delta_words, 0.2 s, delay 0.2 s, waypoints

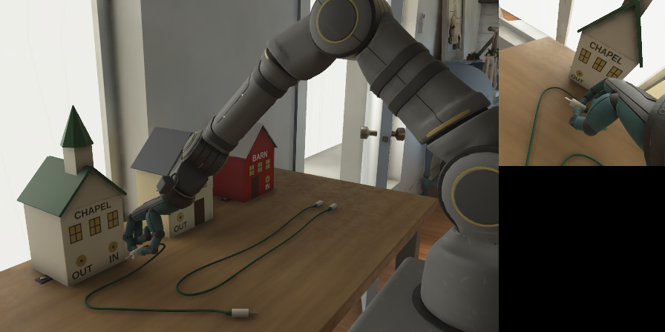R -189 359 702, -12 92 -37, -84 11 54, 2, tips 17 28 90, 15 47 91, 6 38 52. Base. Camera 1181, 0 27 96, 100 0 0

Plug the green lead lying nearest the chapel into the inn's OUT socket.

R right 3 down 5 away 41 tipnear 1 cw 22 tipleft 2 close 2t501512494i502489494m500500500 B501501500
